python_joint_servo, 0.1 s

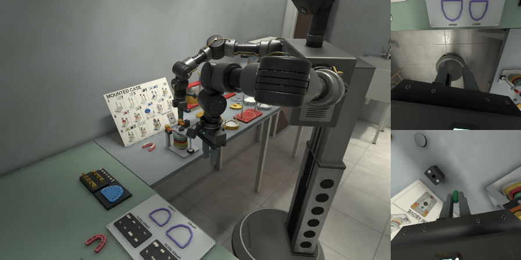R joints 93 16 -122 66 -62 15 116, 631 -219 94, 1 0 -100, -46 89 0, 14. L joints 123 54 -123 123 -75 13 12, 432 374 251, 0 0 -100, 60 -80 0, 32. Torso joints 833. Base. Camera 407 1061 755, 9 -86 -50, -99 -11 0
right.servo_j([1.631, 0.272, -2.133, 1.149, -1.080, 0.262, 2.025])
right.gripper.move(0.014)
left.servo_j([2.149, 0.946, -2.154, 2.150, -1.310, 0.219, 0.213])
left.gripper.move(0.032)
torso.move(0.833)
base.move(0.000, 0.000, 0.000)

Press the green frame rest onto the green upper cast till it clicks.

right.servo_j([1.735, 0.217, -2.128, 1.194, -1.135, 0.337, 1.995])
right.gripper.move(0.001)
left.servo_j([2.153, 0.948, -2.153, 2.149, -1.312, 0.222, 0.210])
torso.move(0.831)
